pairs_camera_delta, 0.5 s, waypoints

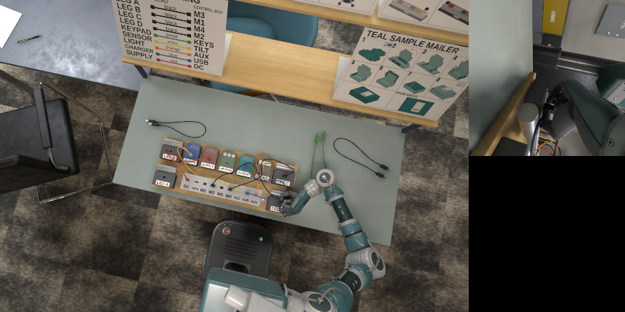R 180 193 1221, -85 0 52, -13 97 -22, 3, tips 17 34 105, 18 61 108, 7 43 70, -10 42 61, -21 40 56. Base. Camera 2155, -1 -16 -99

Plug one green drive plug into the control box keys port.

position x=+102 y=+6 z=-46 rotation rx=-2.4 ry=+20.8 rz=-3.7 grip=+10 thumb thumb_x=+1 thumb_y=-6 thumb_z=+2 index index_x=+0 index_y=+5 index_z=+0 middle middle_x=+0 middle_y=+1 middle_z=+4 ring ring_x=+0 ring_y=-2 ring_z=+5 little little_x=+1 little_y=-1 little_z=+4
